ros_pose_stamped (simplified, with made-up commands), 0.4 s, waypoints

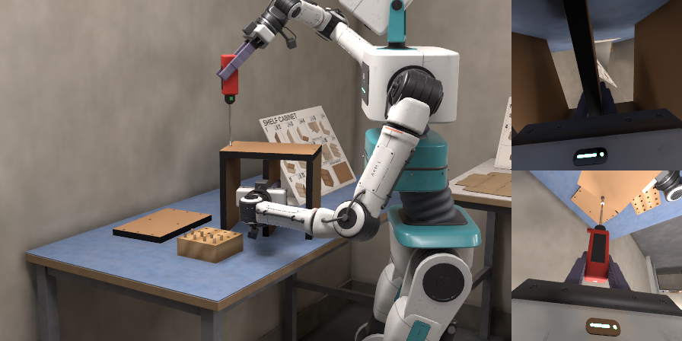R 520 -142 433, 67 20 -71, -27 96 1, 42. L 383 -146 125, -17 -99 3, 99 -17 0, 18. Base. Camera 299 1928 605, 6 -98 -21, -100 -6 0
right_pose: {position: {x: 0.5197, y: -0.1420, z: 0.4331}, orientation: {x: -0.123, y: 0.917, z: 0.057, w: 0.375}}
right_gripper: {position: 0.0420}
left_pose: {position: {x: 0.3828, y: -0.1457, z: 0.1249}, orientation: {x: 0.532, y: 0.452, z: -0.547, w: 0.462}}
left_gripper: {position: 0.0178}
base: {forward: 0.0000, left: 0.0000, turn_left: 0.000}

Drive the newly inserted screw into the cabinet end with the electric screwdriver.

right_pose: {position: {x: 0.5196, y: -0.1420, z: 0.4219}, orientation: {x: -0.124, y: 0.917, z: 0.057, w: 0.374}}
right_gripper: {position: 0.0323}
left_pose: {position: {x: 0.3835, y: -0.1458, z: 0.1238}, orientation: {x: 0.538, y: 0.460, z: -0.540, w: 0.455}}
left_gripper: {position: 0.0000}
base: {forward: 0.0001, left: 0.0000, turn_left: 0.000}
